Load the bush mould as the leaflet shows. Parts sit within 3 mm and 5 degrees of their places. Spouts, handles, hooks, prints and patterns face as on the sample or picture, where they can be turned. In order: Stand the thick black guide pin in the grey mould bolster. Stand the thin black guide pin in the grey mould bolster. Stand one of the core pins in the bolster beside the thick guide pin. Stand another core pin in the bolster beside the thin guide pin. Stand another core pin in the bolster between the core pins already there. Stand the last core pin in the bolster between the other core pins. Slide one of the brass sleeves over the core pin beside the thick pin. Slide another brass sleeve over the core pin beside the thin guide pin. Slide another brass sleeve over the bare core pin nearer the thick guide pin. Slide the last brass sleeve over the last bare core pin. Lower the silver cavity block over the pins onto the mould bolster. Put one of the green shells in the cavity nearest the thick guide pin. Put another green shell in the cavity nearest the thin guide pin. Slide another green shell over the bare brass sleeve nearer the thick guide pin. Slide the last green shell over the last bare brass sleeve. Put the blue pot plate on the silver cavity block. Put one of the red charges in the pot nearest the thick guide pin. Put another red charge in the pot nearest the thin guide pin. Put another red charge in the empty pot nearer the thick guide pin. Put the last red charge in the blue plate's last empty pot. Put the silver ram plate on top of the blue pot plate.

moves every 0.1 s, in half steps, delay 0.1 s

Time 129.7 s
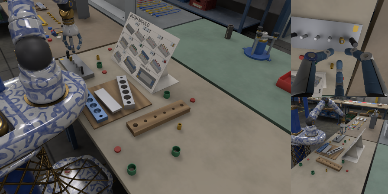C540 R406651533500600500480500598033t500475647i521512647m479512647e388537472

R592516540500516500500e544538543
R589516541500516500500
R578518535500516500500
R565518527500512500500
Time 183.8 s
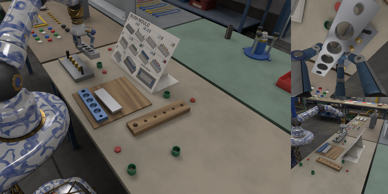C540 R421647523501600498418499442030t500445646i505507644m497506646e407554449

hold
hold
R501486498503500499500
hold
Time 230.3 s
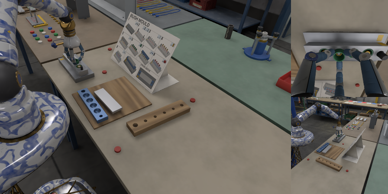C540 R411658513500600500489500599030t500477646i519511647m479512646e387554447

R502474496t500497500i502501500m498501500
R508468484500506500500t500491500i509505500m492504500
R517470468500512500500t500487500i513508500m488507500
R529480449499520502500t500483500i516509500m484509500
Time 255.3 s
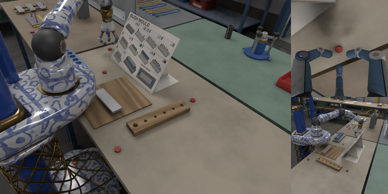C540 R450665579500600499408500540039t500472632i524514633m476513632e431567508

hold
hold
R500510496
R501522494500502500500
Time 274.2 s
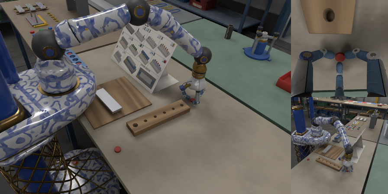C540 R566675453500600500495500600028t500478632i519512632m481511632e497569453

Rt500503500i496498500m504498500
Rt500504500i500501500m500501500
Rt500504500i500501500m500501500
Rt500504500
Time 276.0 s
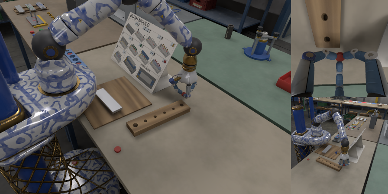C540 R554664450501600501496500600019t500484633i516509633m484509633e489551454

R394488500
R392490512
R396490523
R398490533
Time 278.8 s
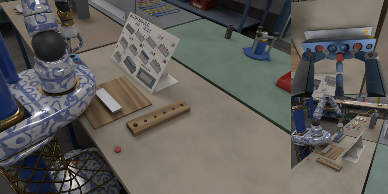C540 R409647519501600499496501600019t500484633i516509633m484509633e399521469

R489508508
R497502501
hold
hold
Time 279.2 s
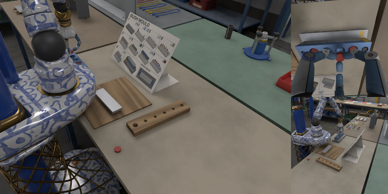C540 R405649521500600500496500600019t500484633i516509633m484509633e397523471

R502516501
R502532501
R501534503
R502530501
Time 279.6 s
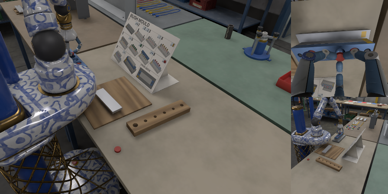C540 R406653521500600500496500600019t500484633i516509633m484509633e397524473

R500518500
hold
Ri494497496m505496497
hold
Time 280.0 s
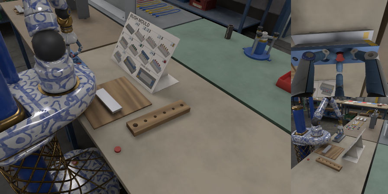C540 R406657521500600500496500600019t500484633i516509633m484509633e397527476

Ri495498497m504497497
R500498500t500501499i498499499m502499499
R500496500t500499500i501500500m500501500
Ri502501500m499501500
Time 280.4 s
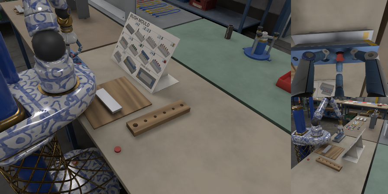C540 R406657521500600500496500600020t500483633i516509633m484509633e397527476

R501494498t500498500i502501500m498502500
R503484499t500494500i505503500m495503500
R508474497t500490500i507504500m493504500
R525474490i505503500
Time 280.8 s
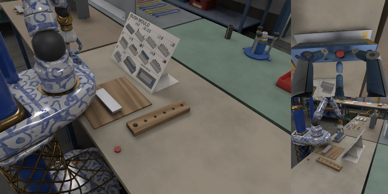C540 R406654521500600500496500600028t500479633i520511633m481511633e397525475

R546480482i503502500
R573492473
R589504463
R597508456
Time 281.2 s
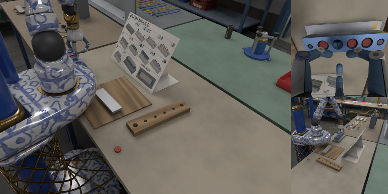C540 R416651517500600500496500600038t500472633i524513633m477513633e403522472

R598510449e547492500
R596510444e547494498
R593508440499500497500e555494496
R592508438
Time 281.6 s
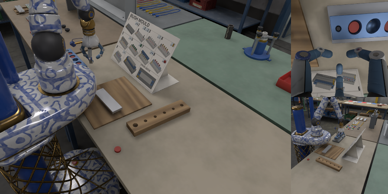C540 R439653505499600500496500600039t500472633i524513633m476513633e416520472

R589508434
R584510432
R583510429
R583508425
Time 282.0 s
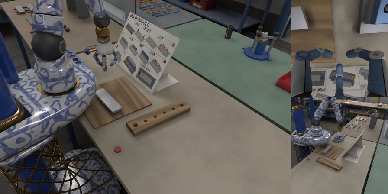C540 R459655490499600500495500600039t500472633i524513633m476514633e430518469

R581508424
R577510419
R574510416
R572508415e552508470
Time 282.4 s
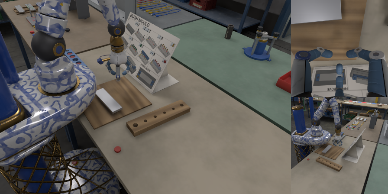C540 R474657475499600501495499600039t500472633i524513633m476514633e446519462

R570508414e551510469
R567510412497500496500e552510461
R564510409e552512456
R559508409
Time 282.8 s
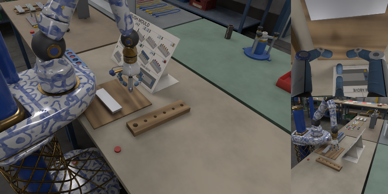C540 R491659453500600500495500600039t500472633i524513633m476513633e458521453

R559508406
R555508404
R550508402
R546508400
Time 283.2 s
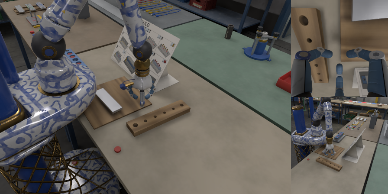C540 R502661435500600501495499600039t500472633i524513633m476513633e469524441

R542508398498502499500
R536508397e528522451
R531508399
R525506406
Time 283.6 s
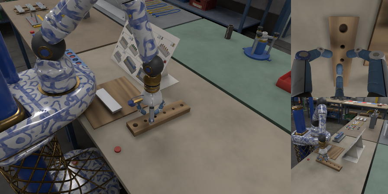C540 R512663410500600500496500600039t500472633i524513633m476513633e476529429

R519506418
R512504443
R507502463
R504500482
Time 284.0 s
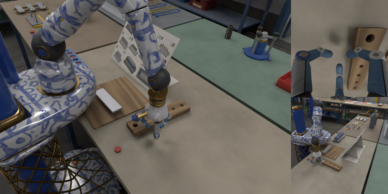C540 R516664395500600501496499600039t500472633i524513633m476513633e480533418

hold
hold
hold
B499500500
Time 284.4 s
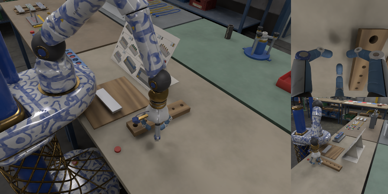C540 R516665392500600500496500600039t500472633i524513633m476513633e480533417

B494503500
B484508500
B472513500
B463517500
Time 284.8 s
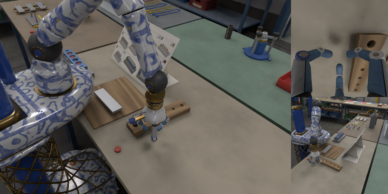C540 R512665391500600500496500600039t500472633i524513633m476513633e477533416

B457519500
B456520501
B458520501
B462518500
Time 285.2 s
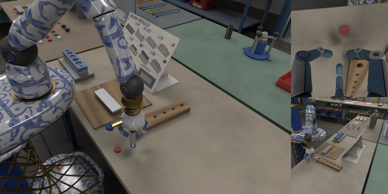C540 R492665383500600500496500600039t500472633i524513633m476513633e458533408

B469514500
B480509500
B491504500
hold
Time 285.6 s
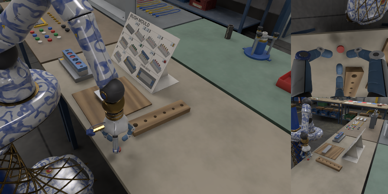C540 R480664378501600500496500600039t500472633i524513633m476513633e444533403

hold
hold
hold
R500510500
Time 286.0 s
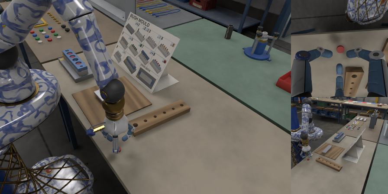C540 R480665378500600500496500600039t500472633i524513633m476513633e444533402

R498522499
R498534499
R497540501
R499534502
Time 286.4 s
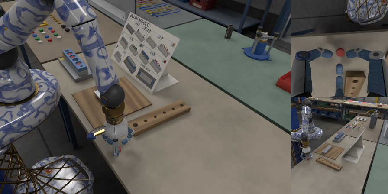C540 R480670378500600500496500600039t500472633i524513633m476513633e446536401

R500524500
R500512500
hold
R500500500
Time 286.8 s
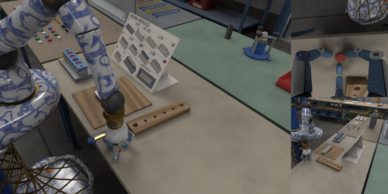C540 R480675378500600500496500600039t500472633i524513633m476513633e449540399

hold
Rt500504500i497499500m503498500
Rt500506500i496498500m505497500
Ri496498500
Rt500504500i496497500m505497499
Ri496497500m505497499
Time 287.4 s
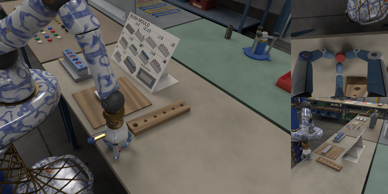C540 R480675378500600500496500600030t500477633i521512633m480511633e449540399

Rt500503500i496498500m505497500
Rt500503500i495498500m504498500
Rt500504500i499500500m500501500
Rt500504500
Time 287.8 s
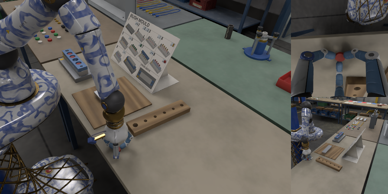C540 R480675378500600500496500600022t500481633i517510633m484509633e449540399

Rt500504500i500501499m500501499
Rt500500499i497498498m503498498
Rt500501498i494496497m506496497
hold
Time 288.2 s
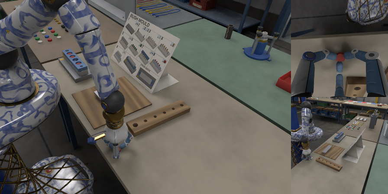C540 R480675378500600500496500600020t500483633i517510633m484509632e449540399

R500494500i495498498m505498498
R500488500
R500478500
R498468504
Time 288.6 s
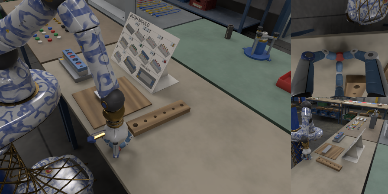C540 R480673378500600500496500600020t500483632i516509633m485508633e448539399

R491462518
R485460535
R475468561
R466480586
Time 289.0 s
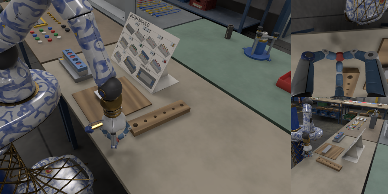C540 R478665384501600500496500600020t500483632i516509633m485508633e443532404

R461486599
R460488603
R457488604e468478567
R457486604m504498498
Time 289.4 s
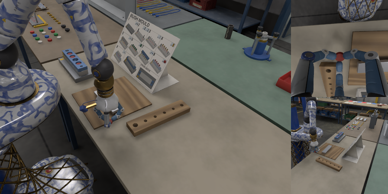C540 R469662405501600499496501600020t500483632i516509633m485508633e436526416

R458486602
R456488601m505498497
R456488601t500503498i495497497m505497497
R453486602m506497497
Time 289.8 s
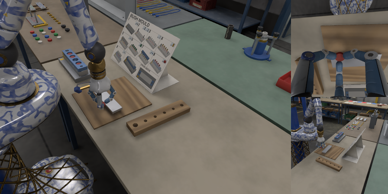C540 R460659425501600499496501600020t500483632i516509633m484508633e428521430

R451486601
R450486598
R449486597503498504500m506497496
R446486598
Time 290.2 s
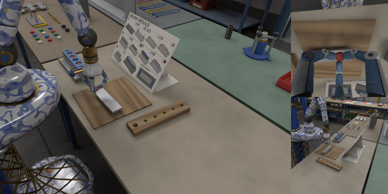C540 R450656447501600499496501600020t500483632i516509633m485508633e416519442

R446486598502500501500e442498538
R444484597e440500538
R441486596e445502531
R441486594e451504528
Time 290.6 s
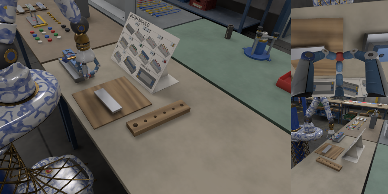C540 R438653469500600499496501600020t500483632i517509633m485508633e403519451

R441486594e454506527
R440486593e457508526
R440486593e458512527
R441486591e461514526
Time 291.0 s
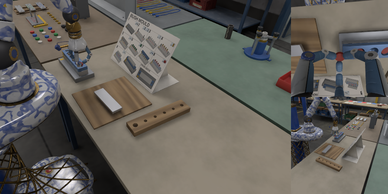C540 R423650492501600499496501600020t500483632i517509633m485508633e392520457

R448488581m504497497e466516524
R455492570m505497496e474516523
R470504548i495498498m505497497e485516522
R482510529i496498498m504498497e494514517
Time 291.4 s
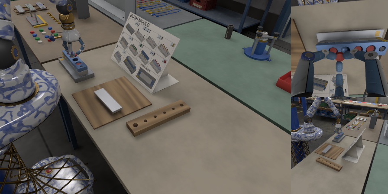C540 R412648510501600499496501600020t500482632i516509633m485508633e384524463

R491508514t500502499m504498498e498508508
Re501502503
R501500498502500501500
hold
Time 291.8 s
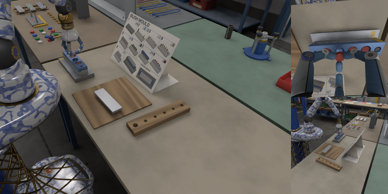C540 R410649512501600499496501600020t500483632i516509633m485508633e382526466

R501502498
R504516502
R505530503
R505536504
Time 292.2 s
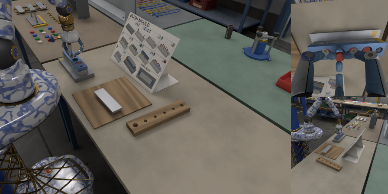C540 R411652512500600500496500600020t500482632i516509633m485508633e383526467

R503532504
R502516501
R503504499
hold
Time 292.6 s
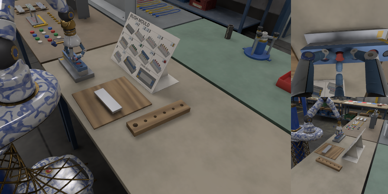C540 R412657513500600500496500600020t500482632i516509633m485508633e385530471

hold
Ri497499499m503498498
R498498499t500501500i499500500m501499500
R498496499t500499500i501500500m499500500
R500494500t500498500i501501500m499501500
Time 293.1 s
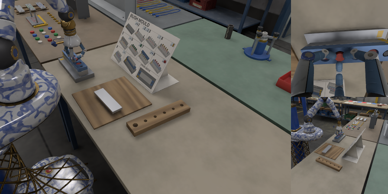C540 R412657513500600500496500600020t500482632i516509633m484508633e385530470

R503484499t500497500i502501500m498501500
R504474495500502500500t500494500i505503500m494504500
R516474481500508500500t500490500i508505500m491506500
R530478466499516502500t500492500e506482478
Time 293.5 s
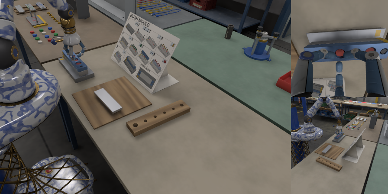C540 R412654512500600500496500600025t500479633i518510633m482509633e384528468

R548490447499524502500e514484480
R560500431500530500500
R568504424500532500500
R569506422500534500500
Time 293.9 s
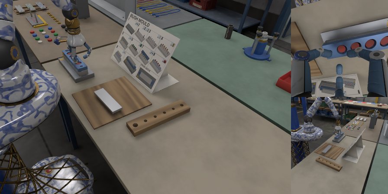C540 R420651503499600500511500599041t500471633i525514633m475514633e388524463

R569506420498534499500
R569506420498534499500
R569506420500534500500
R569506420500534500500
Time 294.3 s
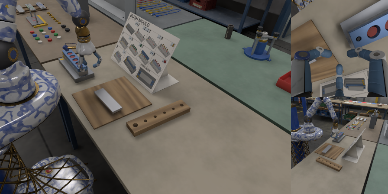C540 R437652484499600500539500592042t500471633i525514633m475514633e398522459

R569506420498534499500e540506490
R569506420498534499500e542508491
R569506420498534499500e548510488
R569504422500532500500e549512486
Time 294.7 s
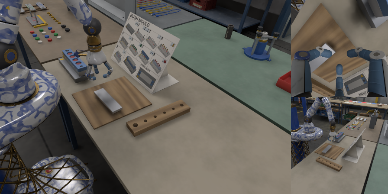C540 R452654466499600501562500579042t500471633i525514633m475514633e409523455

R560506431500528500500
R549508444498522499500
R534512461498514499500
R518516477
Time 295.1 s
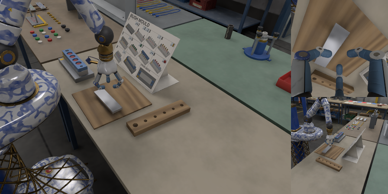C540 R464655452499600501576500565042t500471633i525514633m475514633e419526453

R507510490501502498500
hold
R500500500
hold
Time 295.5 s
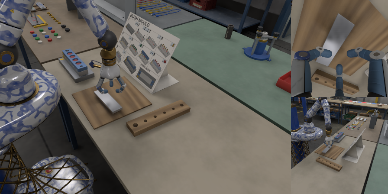C540 R468658448499600501579500561042t500471633i525514633m475514633e422527452

hold
Rt500494505i505504505m495503505
Rt500479513i519512513m481511513
Rt500465514i531518514m469518514
Rt500457508i535520508m465521508
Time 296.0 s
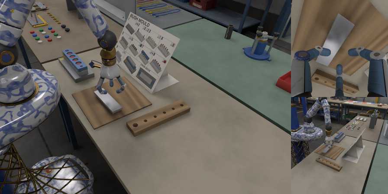C540 R468658448500600501579500561058t500463639i532519640m468518639e422527452

Rt500469501i527515501m474515501
Rt500482498i516509498m484509498
Rt500494499
hold
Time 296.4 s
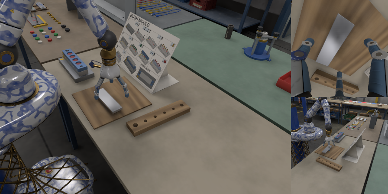C540 R468658448500600501579500561142t500420647i568539647m432539647e422527452

Rm499501500
hold
R501506498t500508500i495497500m506497500
R500516496498500499500t500512500i490494500m511494500
R501526494t500511500i490494500m510494500
